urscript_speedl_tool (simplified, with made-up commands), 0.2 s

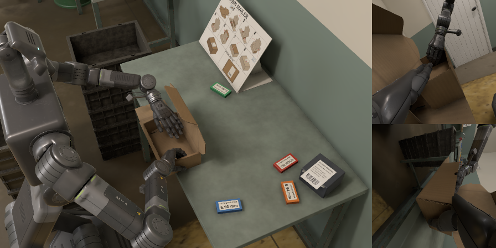R -55 1387 977, 68 70 22, -36 6 93, 9, tips 15 40 126, 21 65 124, 4 62 124, -12 64 121, -27 66 109. L -138 1409 1166, 10 91 -41, -55 39 74, 26, tips 50 -105 74, 27 -144 96, 4 -150 106, -17 -144 98, -40 -123 85. Base. Camera 1415, -2 76 65, 100 3 0

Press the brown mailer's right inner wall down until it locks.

right: speedl(in_tool([0.017, 0.004, 0.006, -0.02, -0.06, -0.01]), a=5)
right: rq_move(255)
right: set_thumb([0.010, 0.005, -0.007])
right: set_index([0.000, 0.000, 0.000])
right: set_middle([0.000, 0.000, 0.000])
right: set_ring([0.000, 0.000, 0.000])
right: set_little([0.000, 0.000, 0.000])
left: speedl(in_tool([0.003, 0.001, -0.002, 0.00, 0.00, 0.00]), a=5)
left: rq_move(183)
left: set_thumb([0.000, 0.000, 0.000])
left: set_index([0.000, 0.000, 0.000])
left: set_middle([0.000, 0.000, 0.000])
left: set_ring([0.000, 0.000, 0.000])
left: set_little([0.000, 0.000, 0.000])
set_base([0.000, 0.000, 0.00])
